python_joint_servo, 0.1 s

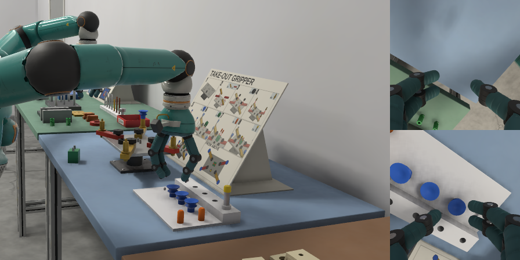R joints 120 87 -85 98 105 -87 -97, 526 -336 913, 1 1 -100, -69 72 0, 36, tips 0 -27 146, 12 25 146, -12 26 147. L joints 134 104 -81 121 -64 101 -94, 392 335 1005, 0 0 -100, -78 -63 0, 41, tips 0 30 145, 12 -29 146, -12 -29 146. Torso joints 366. Base. Camera 250 -1367 1217, 29 94 -19, 96 -29 5
right.servo_j([2.096, 1.524, -1.490, 1.709, 1.824, -1.527, -1.698])
right.gripper.move(0.036)
right.move_thumb(0.000, -0.027, 0.146)
right.move_index(0.012, 0.025, 0.146)
right.move_middle(-0.012, 0.026, 0.147)
left.servo_j([2.338, 1.824, -1.416, 2.104, -1.123, 1.760, -1.639])
left.gripper.move(0.041)
left.move_thumb(0.000, 0.030, 0.145)
left.move_index(0.012, -0.029, 0.146)
left.move_middle(-0.012, -0.029, 0.146)
torso.move(0.366)
base.move(0.000, 0.000, 0.000)

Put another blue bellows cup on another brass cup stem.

right.servo_j([2.066, 1.513, -1.496, 1.718, 1.806, -1.496, -1.688])
right.move_thumb(0.000, -0.028, 0.146)
right.move_index(0.012, 0.026, 0.147)
right.move_middle(-0.012, 0.026, 0.146)
left.move_thumb(0.000, 0.029, 0.146)
left.move_middle(-0.012, -0.028, 0.147)
